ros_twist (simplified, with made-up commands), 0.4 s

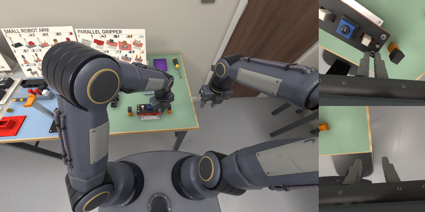R 337 -249 172, 0 0 -100, 0 -100 0, 40. L 381 -43 78, 0 0 -100, 46 -89 0, 9. Base. Head -4 58. Camera 40 -6 670, 53 -4 -85, -7 -100 0

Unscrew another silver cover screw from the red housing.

right_twist: {linear: {x: 0.000, y: 0.000, z: 0.000}, angular: {x: 0.00, y: 0.00, z: 0.00}}
right_gripper: {position: 0.040}
left_twist: {linear: {x: 0.004, y: -0.005, z: 0.000}, angular: {x: -0.01, y: 0.01, z: 1.32}}
left_gripper: {position: 0.006}
cmd_vel: {linear: {x: 0.000, y: 0.000}, angular: {z: 0.000}}
head: {pan: 0.00, tilt: 0.00}
